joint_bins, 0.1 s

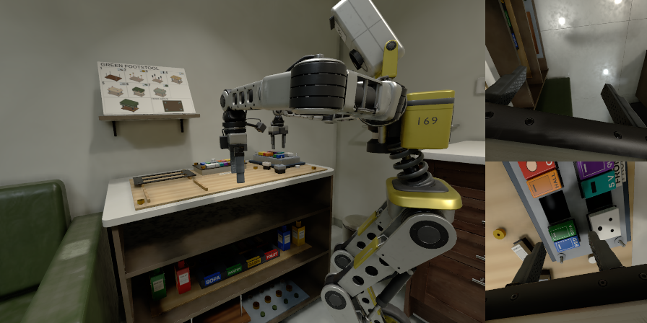R joints 84 46 -75 74 -97 99 59, 535 -310 925, 1 0 -100, -53 -85 0, 63. L joints 100 74 -97 107 -86 92 -107, 403 364 926, 0 0 -100, -65 76 0, 110. Torso joints 355. Base. Camera 68 889 1075, 51 -84 -18, -86 -51 -4

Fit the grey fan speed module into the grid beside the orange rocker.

127 125 129 141 129 130 149 145 128 128 128 128 128 128 128 255 128 128 128 128
